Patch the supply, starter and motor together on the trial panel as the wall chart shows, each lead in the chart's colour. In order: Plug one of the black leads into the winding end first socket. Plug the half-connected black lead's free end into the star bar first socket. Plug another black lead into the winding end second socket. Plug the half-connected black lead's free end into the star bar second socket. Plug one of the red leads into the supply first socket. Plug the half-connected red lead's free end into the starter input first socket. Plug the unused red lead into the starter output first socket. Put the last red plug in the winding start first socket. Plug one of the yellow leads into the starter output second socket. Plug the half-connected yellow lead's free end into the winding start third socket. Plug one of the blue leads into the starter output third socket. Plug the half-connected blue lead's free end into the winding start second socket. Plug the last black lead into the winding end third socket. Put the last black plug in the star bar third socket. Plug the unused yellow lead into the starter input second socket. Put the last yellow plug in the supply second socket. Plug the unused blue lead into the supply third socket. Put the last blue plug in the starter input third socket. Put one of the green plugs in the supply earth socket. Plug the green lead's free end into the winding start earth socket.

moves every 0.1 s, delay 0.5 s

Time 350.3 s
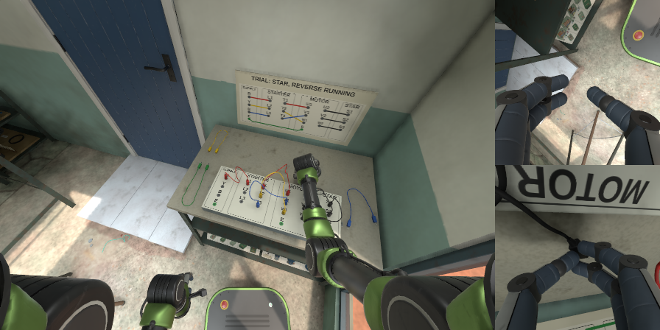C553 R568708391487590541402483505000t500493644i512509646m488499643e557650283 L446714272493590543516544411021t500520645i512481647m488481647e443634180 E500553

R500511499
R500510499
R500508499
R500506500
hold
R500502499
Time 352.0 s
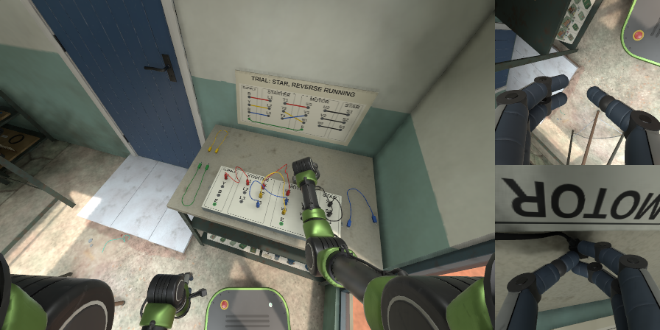C553 R568714391487590541402483505000t500493644i512509646m488499643e557650283 L446714272493590543516544411021t500520645i512481647m488481647e443634180 E500553

hold
Rm500501500
hold
hold
hold
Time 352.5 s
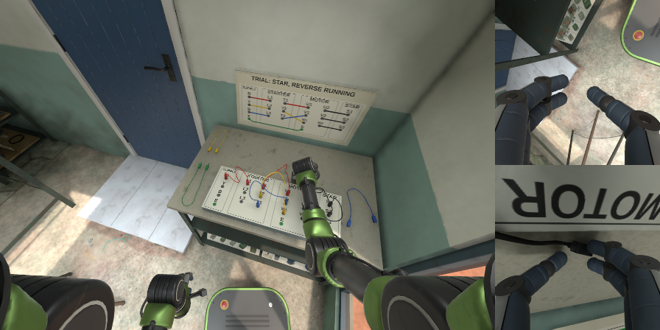C553 R568714391487590541402483505023t500479646i512520647m488519647e557650283 L446714272493590543516544411021t500520645i512481647m488481647e443634180 E500553

hold
R500498499
R500495499
R501493499
R501488497
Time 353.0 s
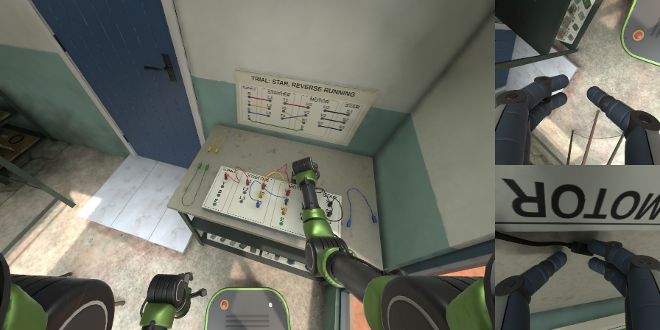C553 R568714391487590541402483505024t500479646i512520647m488520647e557650283 L446714272493590543516544411021t500520645i512481647m488481647e443634180 E500553

R502482495
R503473490
R505466484
R504470484
hold
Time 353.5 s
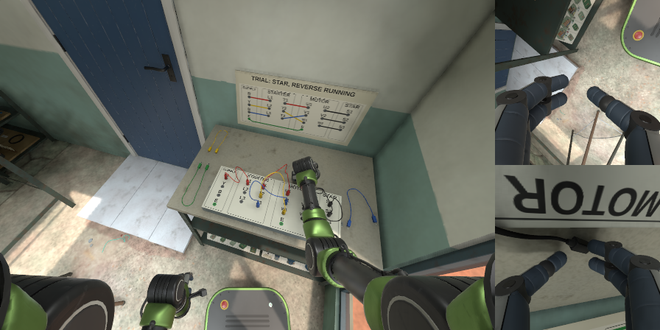C553 R568713391487590541402483505024t500479646i512520647m488520647e557650283 L446714272493590543516544411021t500520645i512481647m488481647e443634180 E500553

R501491494
hold
hold
hold
R503489500500498500500
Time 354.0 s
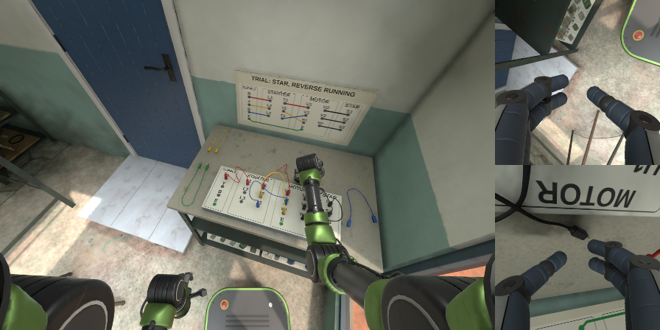C553 R570703387487590541402483505024t500479646i512520647m488520647e558652279 L446714272493590543516544411021t500520645i512481647m488481647e443634180 E500553

R508479501499496500500
R519469504499494500500
R530464505499493500500
R545464507499492500500
R557466508499492500500
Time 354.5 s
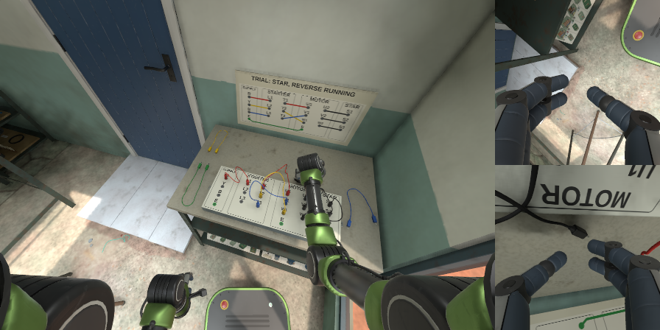C553 R570702386487590541402483505024t500479646i512520647m488520647e558652278 L446714272493590543516544411021t500520645i512481647m488481647e443634180 E500553

R566472509499492499500
R569477509499492499500
R566483508499492498500
R560487507499492499500
R547491506499491499500
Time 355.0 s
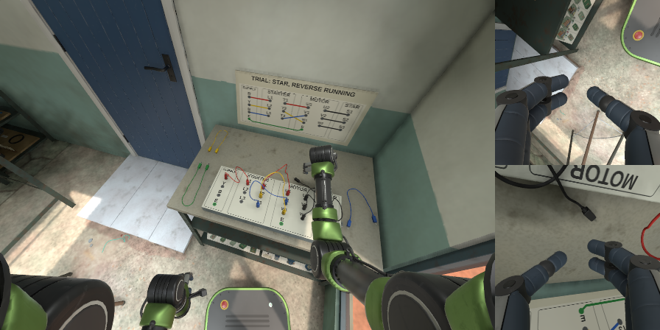C553 R579690388483591539402483497024t500479646i512520647m488520647e561651281 L446714272493590543516544411021t500520645i512481647m488481647e443634180 E500553

R535494504499490500500
R521496503
hold
hold
hold
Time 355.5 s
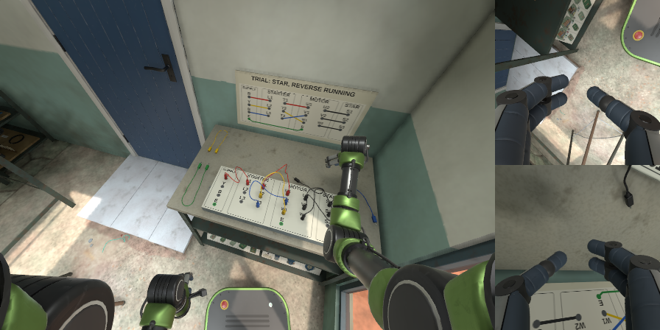C553 R604683392480591535402483487024t500479646i512520647m488520647e570646288 L446714272493590543516544411021t500520645i512481647m488481647e443634180 E500553

hold
hold
hold
hold
R499499499
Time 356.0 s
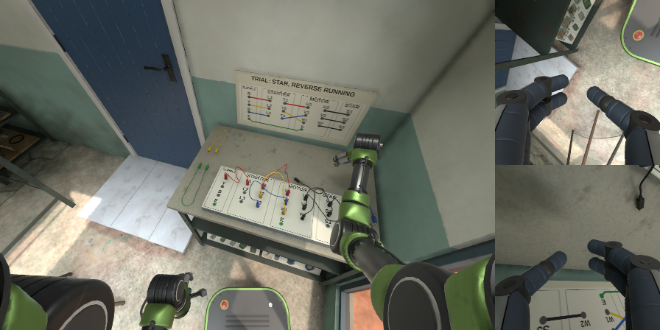C553 R611682393477592533404483480024t500479646i512520647m488520647e575643292 L446714272493590543516544411021t500520645i512481647m488481647e443634180 E500553

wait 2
B499504500
B498515500
B496530500
B494544500
B492554500
R495497498 B491560500
B491559500
B492552500
B494541500
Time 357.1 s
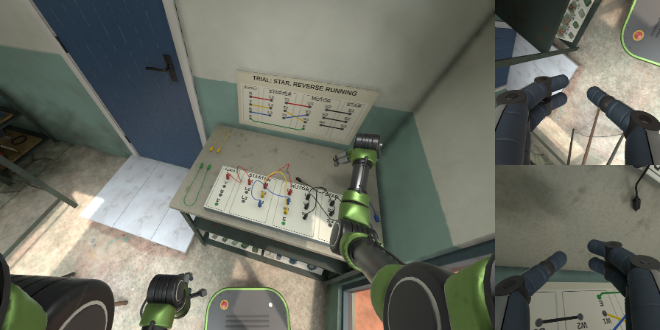C553 R609683393477592533404483480024t500479646i512520647m488520647e572643291 L444714272492590543516544411021t500520645i512481647m488481647e440634180 E500553

B496527500
hold
hold
hold
hold
